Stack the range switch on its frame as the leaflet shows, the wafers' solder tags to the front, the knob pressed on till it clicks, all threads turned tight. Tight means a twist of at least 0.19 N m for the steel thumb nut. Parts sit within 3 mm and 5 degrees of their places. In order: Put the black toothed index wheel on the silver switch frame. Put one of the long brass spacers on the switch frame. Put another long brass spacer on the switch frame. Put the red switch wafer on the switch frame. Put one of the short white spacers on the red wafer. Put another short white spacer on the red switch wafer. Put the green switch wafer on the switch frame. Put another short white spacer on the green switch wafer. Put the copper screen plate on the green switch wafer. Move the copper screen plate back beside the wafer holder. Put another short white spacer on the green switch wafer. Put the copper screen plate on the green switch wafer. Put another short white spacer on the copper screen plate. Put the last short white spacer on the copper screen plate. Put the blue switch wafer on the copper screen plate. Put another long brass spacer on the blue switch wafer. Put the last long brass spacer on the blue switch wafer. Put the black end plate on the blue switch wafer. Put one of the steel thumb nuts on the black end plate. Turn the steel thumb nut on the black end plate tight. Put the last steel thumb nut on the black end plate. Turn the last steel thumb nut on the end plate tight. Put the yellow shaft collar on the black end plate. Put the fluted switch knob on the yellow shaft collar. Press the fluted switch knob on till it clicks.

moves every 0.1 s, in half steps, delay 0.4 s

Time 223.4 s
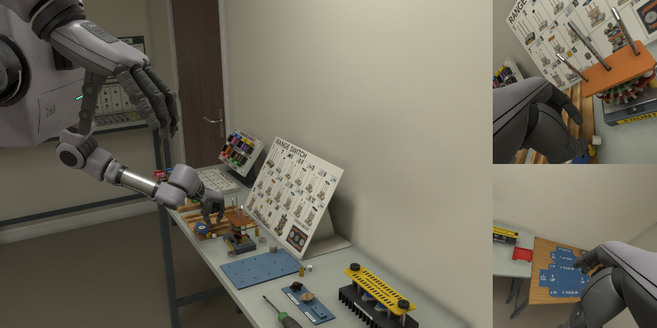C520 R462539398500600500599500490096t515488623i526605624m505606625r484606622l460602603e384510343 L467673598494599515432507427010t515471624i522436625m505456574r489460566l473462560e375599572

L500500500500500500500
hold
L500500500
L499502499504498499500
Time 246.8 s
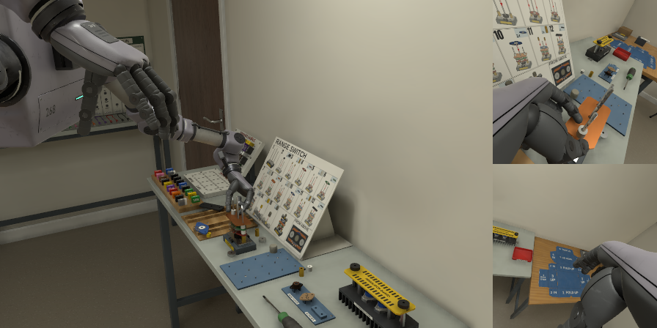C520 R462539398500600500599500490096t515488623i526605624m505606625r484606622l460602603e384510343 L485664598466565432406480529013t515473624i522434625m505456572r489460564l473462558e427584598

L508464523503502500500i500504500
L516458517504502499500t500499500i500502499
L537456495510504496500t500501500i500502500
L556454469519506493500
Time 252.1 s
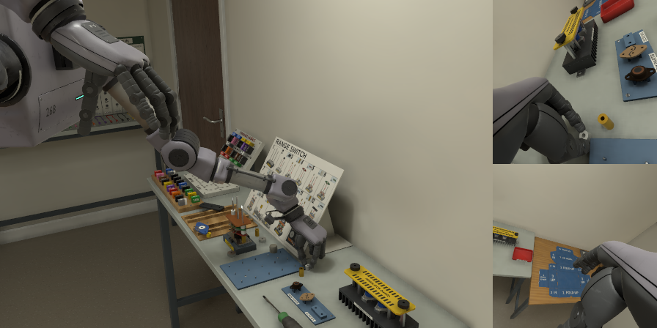C520 R462539399500600500599500490096t515488623i526605624m505606625r484606622l460602603e384510343 L541685548502600499417503556006t516473625i521450625m505456569r489460561l473462555e454595549

Lt501502500i500499500
Lt501505500i500497500
Lt502508500i501492500m500500501r500500502l500500501
Lt501509499i501487500m500500503r500500503l500500502
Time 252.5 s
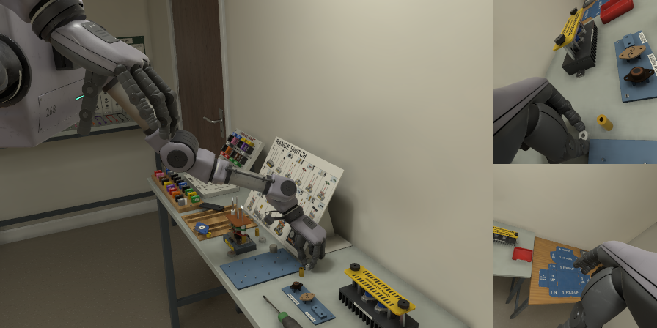C520 R462539398500600500599500490096t515488623i526605624m505606625r484606622l460602603e384510343 L541685548503600498418503557006t514474625i521448625m505456570r489460561l473462556e453596549

Lm500500503r500500503l500500503
Lm500500503r500500502
L497498500r500500502
L497482500t500502501
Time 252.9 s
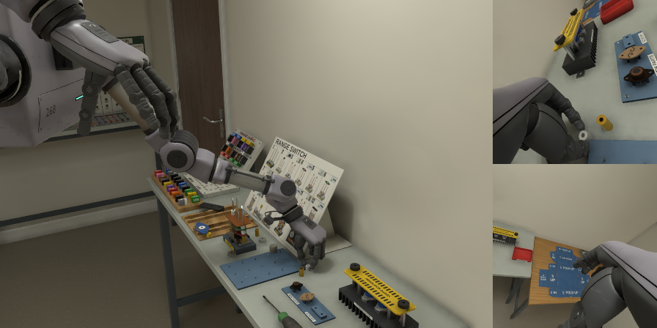C520 R462539398500600500599500490096t515488623i526605624m505606625r484606622l460602603e384510343 L541685547503600498418504557010t515476625i521445625m505456570r489460562l473462556e453596549

L500464500t500498501
L501454501t500495500
L500456500t499494500
L500472500t499495500
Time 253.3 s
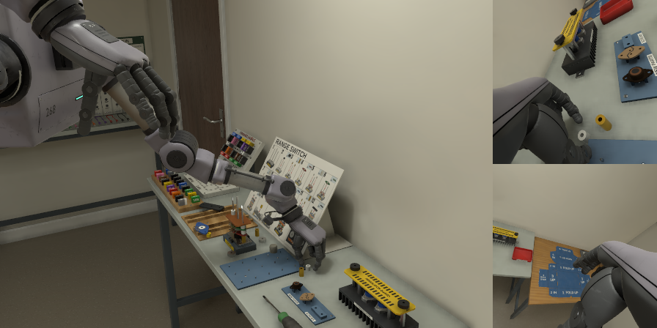C520 R462539398500600500599500490096t515488623i526605624m505606625r484606622l460602603e384510343 L540685547503600498418504557022t516482624i522434625m505456574r489460565l473462559e452596549

Lt500496500
L500500500t500497500
Lt500497500
L500500500500502500500
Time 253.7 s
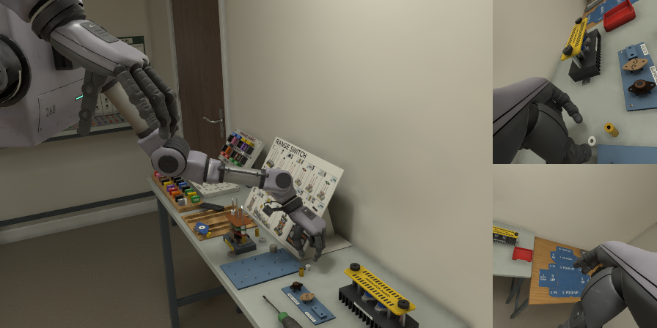C520 R462539398500600500599500490096t515488623i526605624m505606625r484606622l460602603e384510343 L540676547503600498418504556018t515479624i522434625m505456574r489460566l473462559e446600551

L500500500501506499500
L501502501503510497500
L501504501504518493500
L501504501507524490500
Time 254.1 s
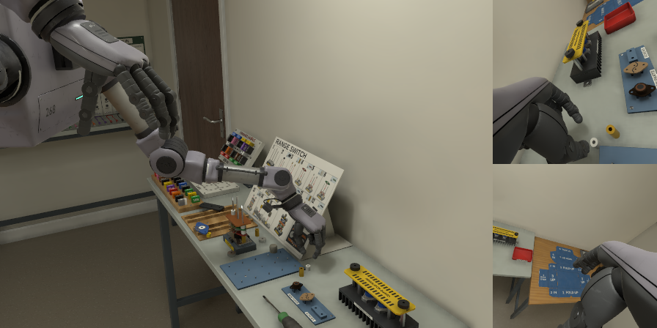C520 R462539398500600500599500490096t515488623i526605624m505606625r484606622l460602603e384510343 L540675547503600498418504557014t515474624i522434625m505456574r489460566l473462559e445600551

L500504503509528489500
L500504503507530487500
L500506503508532485500
L500506503508532485500
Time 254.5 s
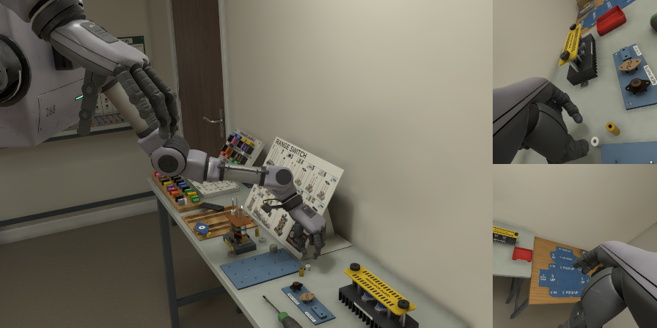C520 R462539398500600500599500490096t515488623i526605624m505606625r484606622l460602603e384510343 L540675548507600500424505565013t515473624i522434625m505456574r489460566l473462559e446600551

L500506503506530486500
L501504504503526489500
L500504503503520492500
L501502501503514494500
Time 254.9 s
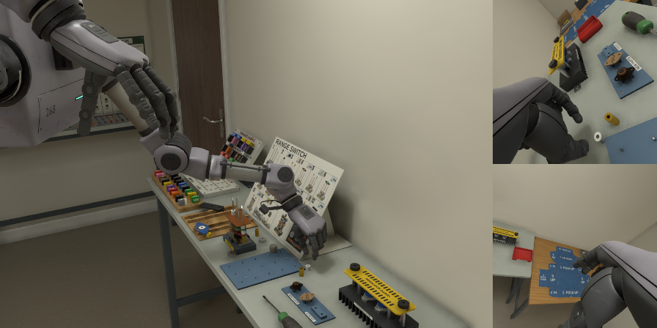C520 R462539398500600500599500490096t515488623i526605624m505606625r484606622l460602603e384510343 L541676548517598504441507581013t515473624i522434625m505456574r489460566l473462559e448598553

L500502500502508496500
hold
hold
hold
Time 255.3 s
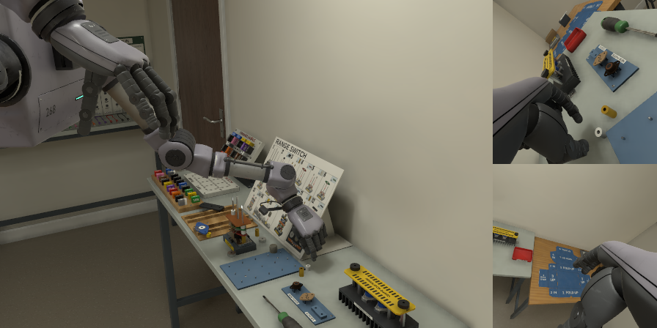C520 R462539398500600500599500490096t515488623i526605624m505606625r484606622l460602603e384510343 L541677549526597503457509590013t515473624i522434625m505456574r489460566l473462559e450596555

L496512498
L492524497
L490532495
L492532497
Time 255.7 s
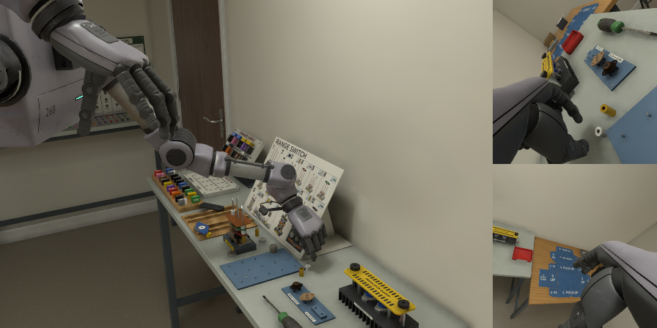C520 R462539398500600500599500490096t515488623i526605624m505606625r484606622l460602603e384510343 L541677549527596503459509591013t515473624i522434625m505456574r489460566l473462559e451596555

L493526496
L494520497
hold
hold
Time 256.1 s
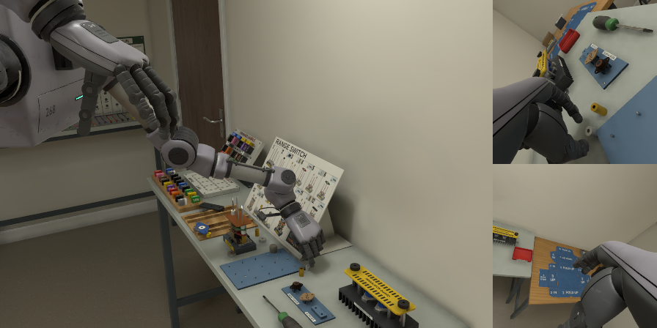C520 R462539398500600500599500490096t515488623i526605624m505606625r484606622l460602603e384510343 L540683548527596503459509591013t515473624i522434625m505456574r489460566l473462559e452595554

L497502500
Lt500499500
Lt501496500i500504500
Lt501496500
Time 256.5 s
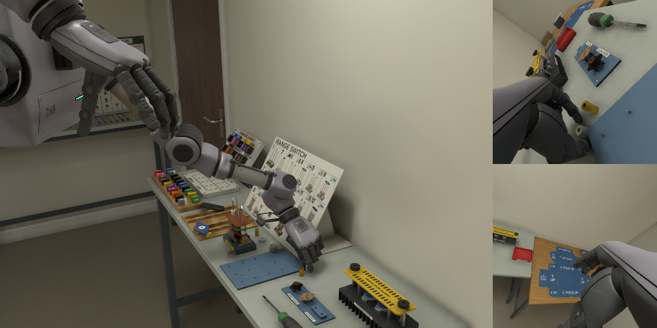C520 R462539398500600500599500490096t515488623i526605624m505606625r484606622l460602603e384510343 L539686548527596503459509591013t515473624i522434625m505456574r489460566l473462559e456593553

Lt501495500
Lt501496500i500504500
Lt501496500i500504500
Lt500495500
Lt500495500i499504500
Lt500497500i499504500
